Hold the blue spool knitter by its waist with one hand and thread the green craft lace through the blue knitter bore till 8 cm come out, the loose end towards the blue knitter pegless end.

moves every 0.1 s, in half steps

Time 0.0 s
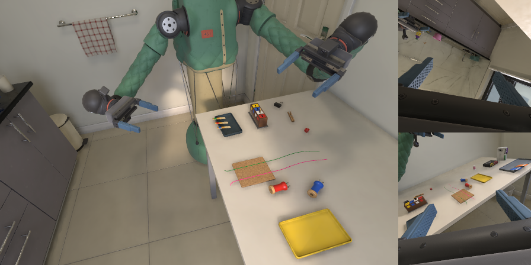C543 R447604380592518466465499406110e360662499 L558574370420539455555519419110e640628488

R501496502 L501498504500500500494
L499510504501502496500
L497532503505504487485
L493554503507506479500
L491570504509508471490
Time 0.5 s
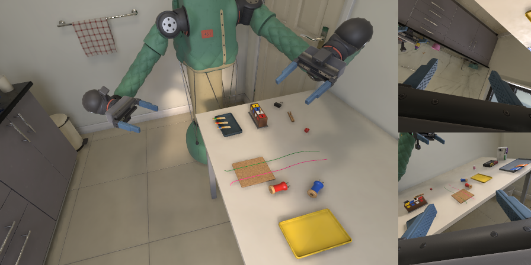C543 R447604380592518466465499406110e360662499 L557583370424550460554516418086e641627488

L490578506512510468500
L492578506512510466490
L492580506512510466500
L494576507512510466490e484482480
L496574507512510464500e479482477
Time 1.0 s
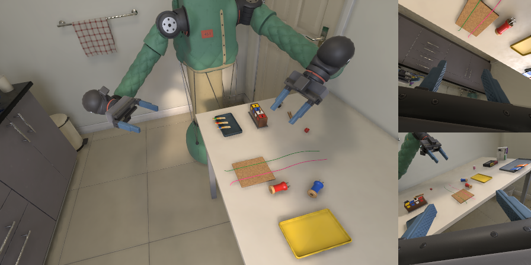C543 R447604380592518466465499406110e360662499 L554606371441576473550509414065e641621485

L499572506511510463490
L499568506510510465500
R501496504 L501566506512510464490
L503562507512508464500
L503560507512510464490
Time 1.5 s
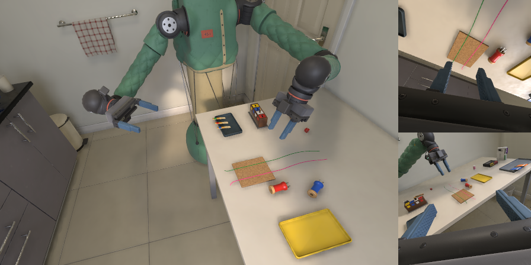C543 R447604380592518466465499406110e360662500 L554625372468594487544503410036e637615480

L505556505512510466500
L507552506512510466491
L508552508512510464500
L506546508510510465500
L509544506510510465500e466462470
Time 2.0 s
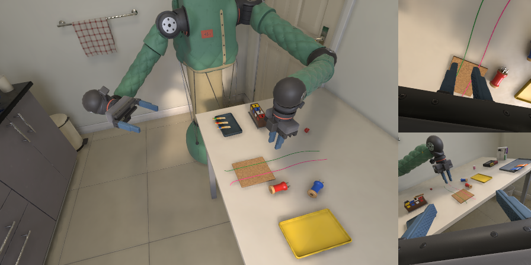C543 R447604380592518466465499406110e360662500 L555640373499600500536500407026e631609474

L511540507512510468500e470444468
L509530504509508471500e472442471
L509524506508506475500e469448472
L509520506506506481500e470460477
L507518504505504487500e473478483
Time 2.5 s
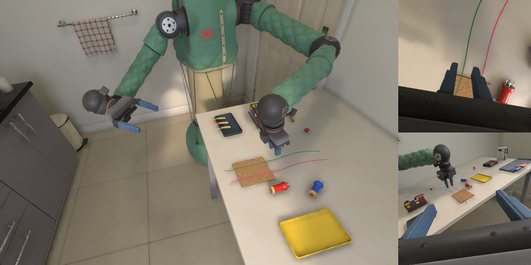C543 R447604380592518466465499406110e360662499 L558649374523597507529500404026e627595468

L505512503502502492500e480490489
Le485496492
hold
hold
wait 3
R503494505 L501496504
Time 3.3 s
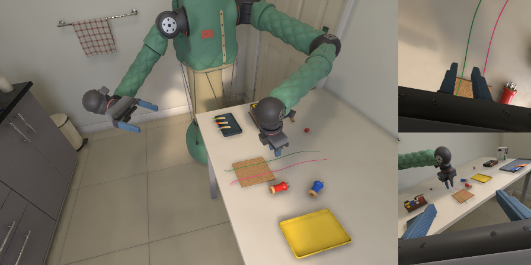C543 R447604380592518466465499406110e360662499 L558650374525597507529500404026e626592468

hold
R501494504
hold
hold
L502510500
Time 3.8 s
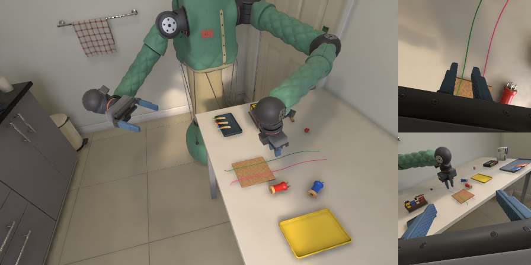C543 R447604381592518466465499406110e360662499 L558650374525597507529500404026e626592468

L504526501500498500500
L506536501
L506536501500498500500
L504530501500498500500
L503522503
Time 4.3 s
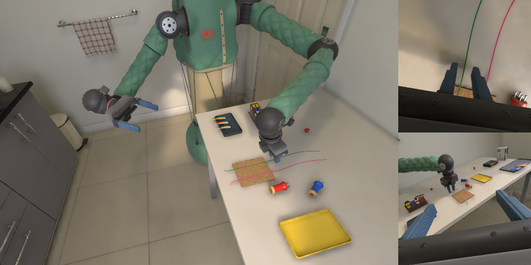C543 R447604381592518466465499406110e360662499 L559660373525596508530500405026e625597468

L501510502
L501504502
L501500502
hold
L501496502500500502474
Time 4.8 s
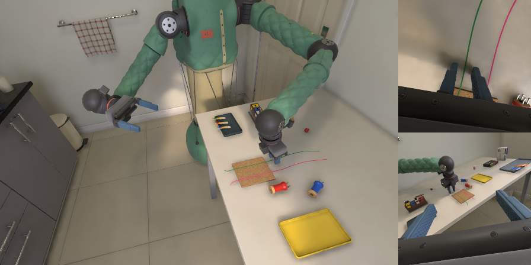C543 R447604381592518466465499406110e360662500 L559661373525597508530500405026e625597468

hold
L501498502500500500500
hold
hold
hold
L501492502
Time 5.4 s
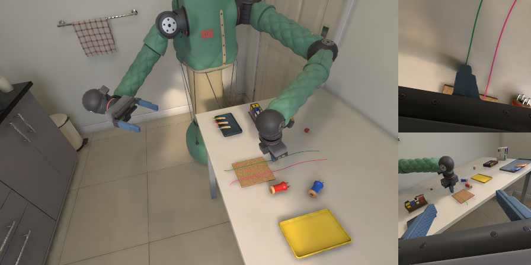C543 R447604381592518466465499406110e360662499 L559661373525597508530500405000e625598468

L501470502
L501444502
L499418504
R505496503 L497404505e491446488
R524500495497498503500 L497402503497506493500e487414485
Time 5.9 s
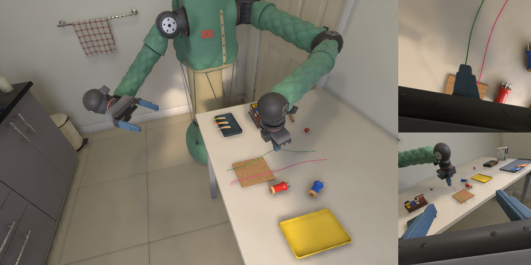C543 R448604380592518466466498406110e360662499 L559643374525596507530500405000e626589467

R548504487496496507494e511498478 L501406502493512484500e481400485
R570508479496494509500e529492445 L501418502491516477500e475396486
R584510474495492511490e543494432 L501424502490518473500e470406489
R595514471495490513500e550494425 L501424502490522471500e467412490
R597512471495490513496 L501426502490522471500e463408493
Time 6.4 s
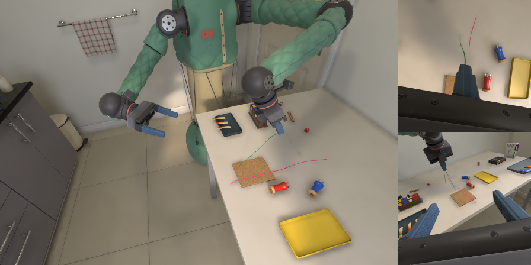C543 R469608373593526472473491404096e367659486 L559622373547588493511486402000e624560466

R601514472495490513500 L499424504488522471500e462416495
R599514472492490515496 L497424505488522471500e469436499
R599514472492490515500 L497430505490520471500e469448499
R597516471492490515495 L497432503490520473500e465436502
R597518469492490517500 L493430504488520471500e462434504
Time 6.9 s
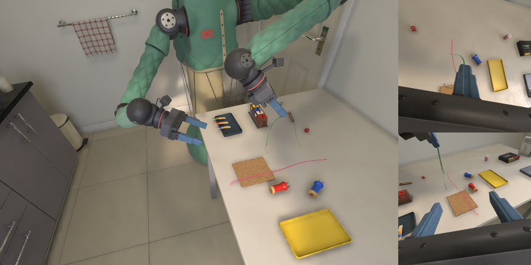C543 R493612365591535479484483403087e383656468 L558605374564573475489477403000e618538468

R597516471492488517495 L490430506488520471500e466444504
R599516472492488517500 L490432508490522471500
R599520470492488519494 L492432508490522471500
R599520470492488519500 L490434508488522471500
R599520472492488519494 L486436507488522471500
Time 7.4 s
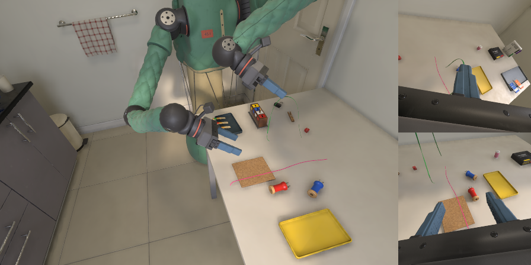C543 R522619355586550487501474403070e403650451 L555586375574547452460474412000e612521472

R597522473491486521500e593474446 L484436509488522471500
R593524472491486521493 L483438510488520471500
R597526471489486522500 L483438510488520471500
R597528471489484522493 L481438512488522471500
R595530473488482524500 L480442514488522471500
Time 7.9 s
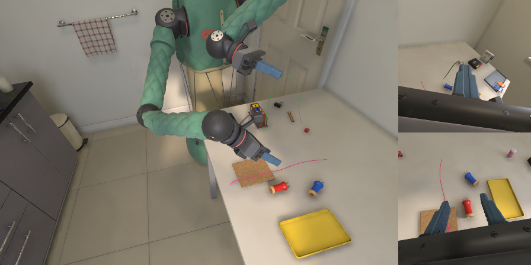C543 R546626348577563494518468407056e426641438 L550571377573523436439479424000e606506478

R588530473488482526491 L481444512490522473500
R586532475487482528500 L476444513490522473500
R577534479487482528493e605450471 L478446515488520471500
R570534481485480527500 L474448516488520471500
R561534483485480527500 L474450515490520473500
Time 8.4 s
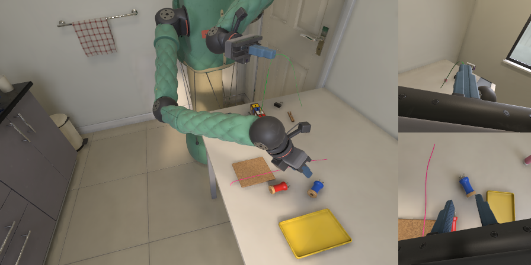C543 R570637340558581498546466418040e450627429 L543556380560495420420493441000e600493485

R548532487487480528500 L476454515491518475500
R537530490488482526500 L477458517492516480500
R526524494489486520500 L477460519
R519522498492488519500 L473460520
R513518499493492513500 L477466517498500500500
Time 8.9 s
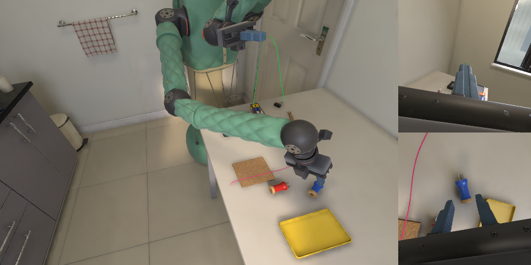C543 R578645338540591498564470429040e465617426 L536546384551485415414500448000e595484491

R510516500496494507500 L487476513
R506510501 L492486508
L499492506
R500496502498500501500
hold
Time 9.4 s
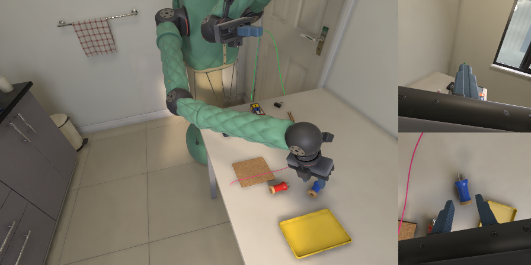C543 R579648337538592497566471431040e467616426 L535544385551484415414500448000e594483492

hold
hold
hold
hold
hold
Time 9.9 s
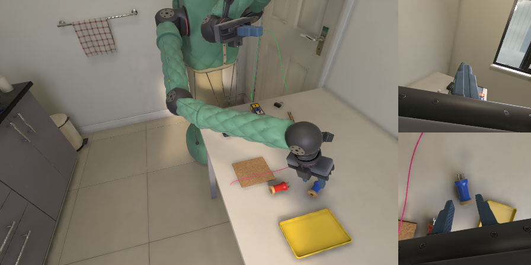C543 R579648337538592497566471431040e467616426 L535544385551484415414500448000e594483492

hold
hold
hold
hold
hold
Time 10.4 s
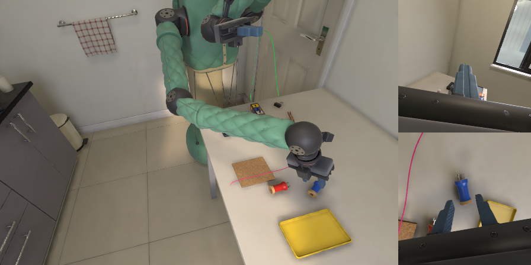C543 R579648337538592497566471431040e467616426 L535544385551484415414500448000e594483492

hold
hold
hold
hold
hold
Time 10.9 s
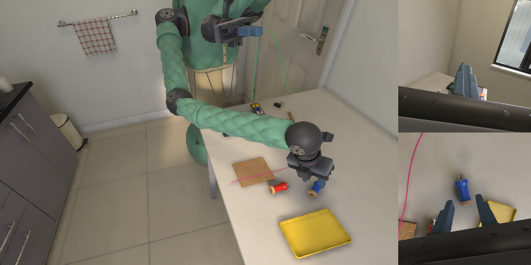C543 R579648337538592497566471431040e467616426 L535544385551484415414500448000e594483492

hold
hold
hold
hold
hold
